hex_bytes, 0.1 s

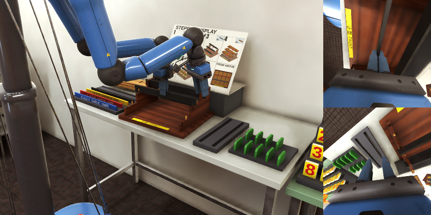R 162 423 1171, 21 97 12, -51 0 86, 30. L 12 495 1363, 4 100 6, 57 -8 82, 7. Base. Camera 636, 0 39 92, 100 0 0

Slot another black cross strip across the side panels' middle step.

800800800800800800AEE8097F9814800800800FFF800800800
